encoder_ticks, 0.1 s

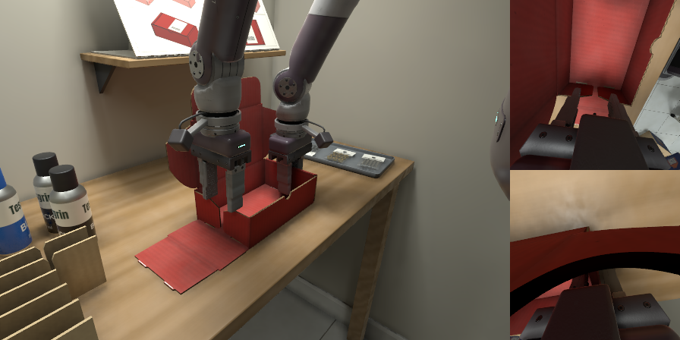R joints -15 60 23 71 -5 26 18, 490 -81 23, -1 -4 -100, 2 -100 4, 30. L joints -8 50 25 80 2 25 -83, 491 123 75, 0 -2 -100, -100 0 0, 53. Torso joints 753. Base. Camera 130 446 347, 60 -68 -41, -75 -67 2
1876,2735,2315,2855,1994,2349,2254,30,1953,2615,2327,2957,2070,2336,1102,53,753,0,0,2048

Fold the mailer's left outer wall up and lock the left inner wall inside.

1883,2683,2314,2888,2022,2360,2220,30,1953,2621,2327,2953,2071,2336,1101,53,753,0,0,2048
